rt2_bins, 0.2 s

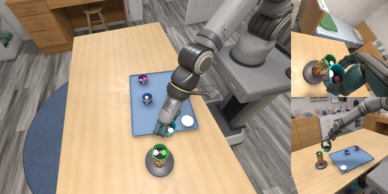R 512 259 181, -1 0 -100, 83 55 0, 44, tips 13 11 104, 21 68 105, 6 68 105. Base. Camera 597 437 606, -8 -58 -81, -97 23 -6

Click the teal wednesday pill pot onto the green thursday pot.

0 143 149 126 129 128 130 162 128 128 128 128 128 128 128 128 128 128 128 128
